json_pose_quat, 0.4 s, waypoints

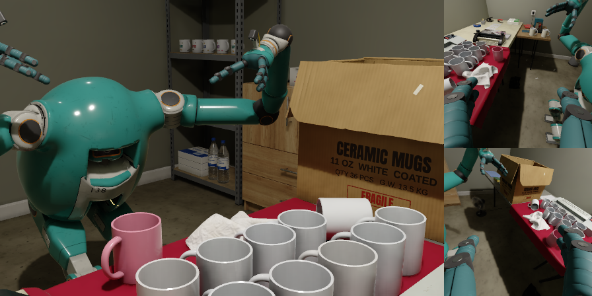R 343 -270 320, 57 67 -47, 82 -50 26, 126, tips 0 -75 146, 12 74 147, -12 74 147. L 485 190 281, 13 -87 -48, -99 -15 1, 126, tips 0 75 145, 12 -74 147, -12 -74 147. Camera 1337 -631 394, -72 65 -24, 67 74 -1
{"right": {"position": [0.343, -0.270, 0.320], "rotation": [0.144, -0.714, -0.477, -0.492], "gripper": 0.126, "thumb": [0.000, -0.075, 0.146], "index": [0.012, 0.074, 0.147], "middle": [-0.012, 0.074, 0.147]}, "left": {"position": [0.485, 0.190, 0.281], "rotation": [0.337, 0.653, -0.559, 0.385], "gripper": 0.126, "thumb": [0.000, 0.075, 0.145], "index": [0.012, -0.074, 0.147], "middle": [-0.012, -0.074, 0.147]}}

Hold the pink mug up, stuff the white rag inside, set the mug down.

{"right": {"position": [0.353, -0.271, 0.313], "rotation": [0.141, -0.718, -0.465, -0.498], "gripper": 0.110, "thumb": [0.000, -0.063, 0.146], "index": [0.012, 0.061, 0.147], "middle": [-0.012, 0.061, 0.147]}, "left": {"position": [0.491, 0.182, 0.275], "rotation": [0.325, 0.670, -0.545, 0.385], "gripper": 0.122, "thumb": [0.000, 0.070, 0.145], "index": [0.012, -0.069, 0.147], "middle": [-0.012, -0.069, 0.147]}}
